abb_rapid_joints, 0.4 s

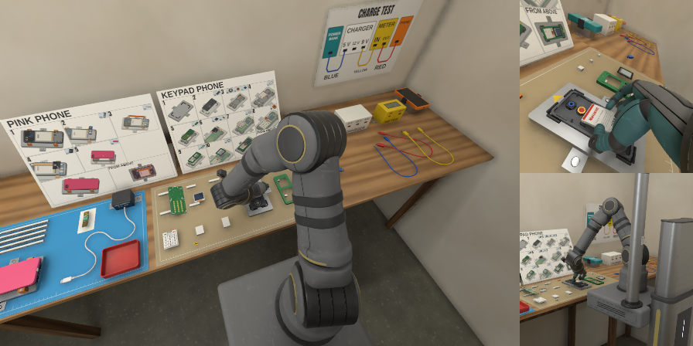R joints 15 36 37 127 93 -62 6, 441 3 22, 41 0 -91, 0 -100 0, 18, tips 14 18 91, 15 60 92, 6 37 55. Torso joints 528. Base. Camera 11 134 692, 59 -21 -78, -33 -94 0
MoveAbsJ [15.4,35.7,37.3,127.3,92.7,-62.4,5.9], vmax, fine, tool0;
g_MoveTo 17.9;
Set_thumb [14.0,18.0,90.8];
Set_index [14.5,59.5,92.2];
Set_middle [5.5,37.4,55.3];
Set_torso [527.8];
Set_base [0.0,0.0,0.0];

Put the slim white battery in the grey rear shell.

MoveAbsJ [11.6,36.2,35.0,131.6,83.5,-65.1,21.0], vmax, fine, tool0;
g_MoveTo 13.8;
Set_thumb [13.9,20.5,89.3];
Set_index [15.0,55.0,90.4];
Set_middle [5.5,37.4,55.1];
